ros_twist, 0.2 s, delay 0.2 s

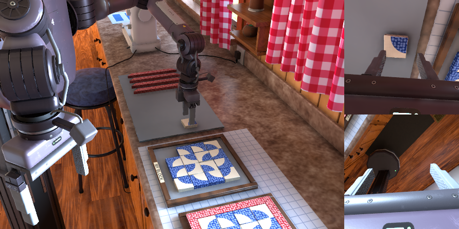R 467 -335 361, 0 0 -100, 0 -100 0, 110. L 373 397 57, 1 -1 -100, 69 -73 1, 60. Base. Camera 826 -625 762, -39 76 -53, 90 44 -2

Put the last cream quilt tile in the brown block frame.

right_twist: {linear: {x: 0.000, y: 0.000, z: 0.000}, angular: {x: 0.00, y: 0.00, z: 0.00}}
right_gripper: {position: 0.110}
left_twist: {linear: {x: -0.004, y: 0.008, z: -0.005}, angular: {x: 0.00, y: 0.00, z: 0.00}}
left_gripper: {position: 0.060}
cmd_vel: {linear: {x: 0.000, y: 0.000}, angular: {z: 0.00}}
